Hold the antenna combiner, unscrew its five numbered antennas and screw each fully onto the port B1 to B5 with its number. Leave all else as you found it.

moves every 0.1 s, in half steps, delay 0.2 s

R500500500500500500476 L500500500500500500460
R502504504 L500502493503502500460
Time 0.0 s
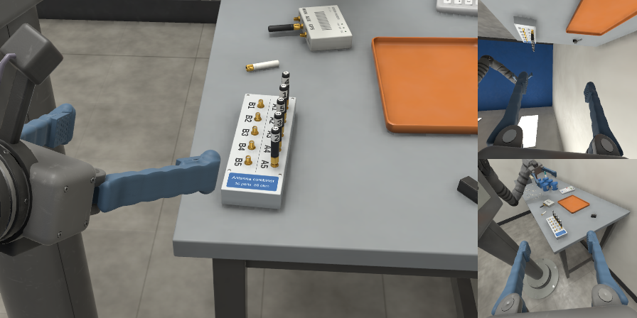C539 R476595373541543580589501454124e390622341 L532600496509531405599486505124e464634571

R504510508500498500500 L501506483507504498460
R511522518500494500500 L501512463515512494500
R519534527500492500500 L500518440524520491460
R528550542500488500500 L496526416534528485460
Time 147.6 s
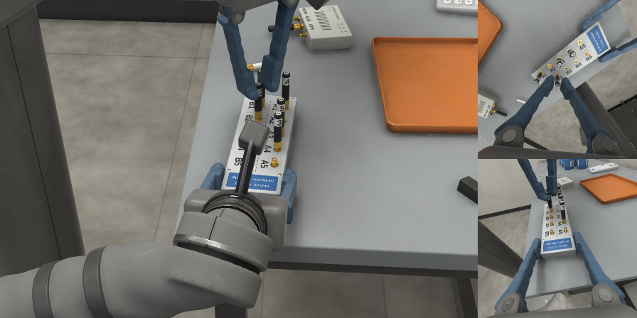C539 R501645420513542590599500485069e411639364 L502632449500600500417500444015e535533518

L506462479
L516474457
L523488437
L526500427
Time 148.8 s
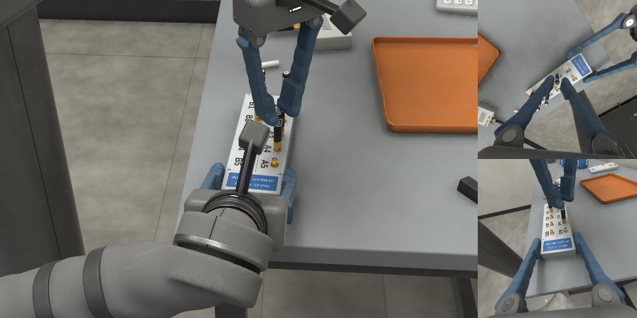C539 R501645420513542590599500485069e411639364 L508632433500600500417500444015e535534505

hold
L499500502500500500486
hold
hold
hold
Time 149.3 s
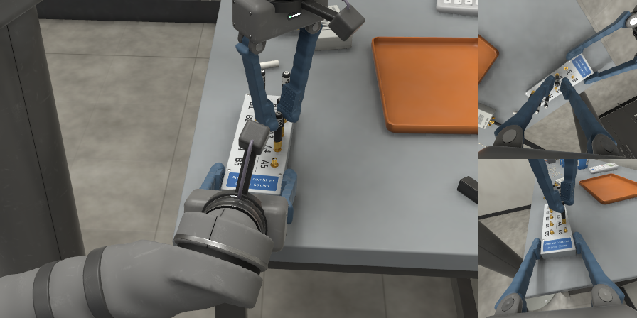C539 R501645420513542590599500485069e411639364 L508633433500600500417500444011e535534505

L500498500500490500500e498492499
L500498500500480500500
L500498500500468500500
L500498500500458500500
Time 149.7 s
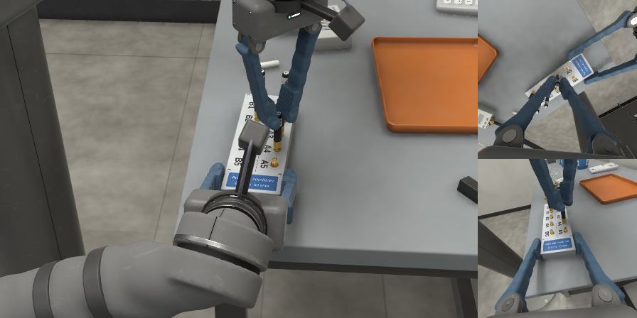C539 R501645420513542590599500485069e411639364 L508633433500600500419500442008e535534505

L500498500500448500500
L500498500500436500500
L500498500500422500500
L502498501500406500500
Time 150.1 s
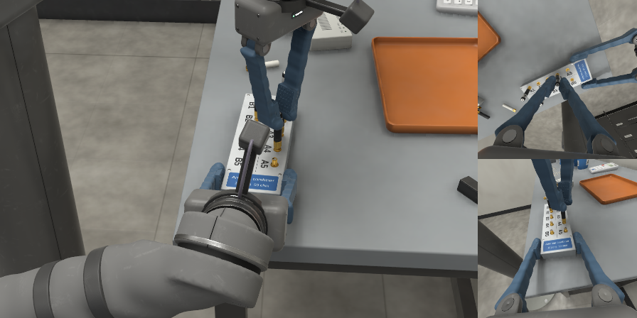C539 R501645420513542590599500485069e411639364 L508633433500600500436500423008e535535505

L502498501500386500500
L502498501500370500500
L502498501500360500500
L502498501500356500500
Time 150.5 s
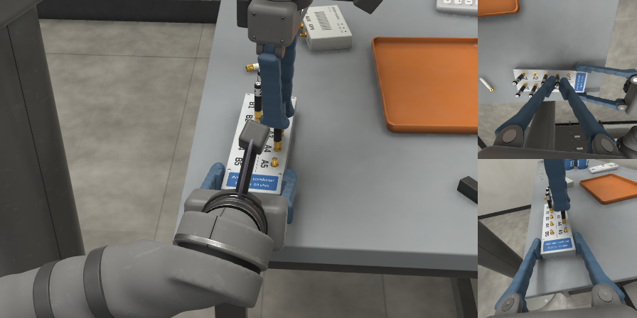C539 R501645421513542590599500485069e411639364 L508633433500600500500500400008e536538506

L502498501500354500500
L500498503500354500500
L499498502500354500500
L499498502500354500500
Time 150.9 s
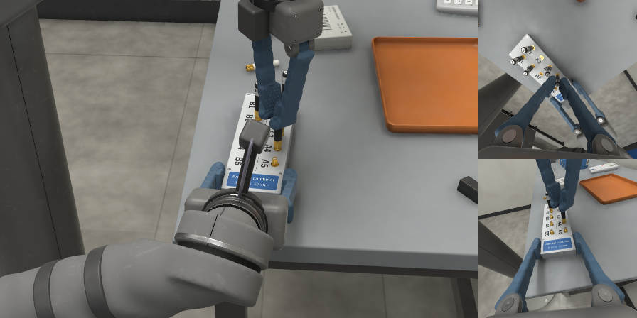C539 R501645421513542590599500485069e411639364 L508633433500600500569500428008e537543507

L499500502502354501500
L500500503502354501500
L500500503500354500500
L499498502500354500500
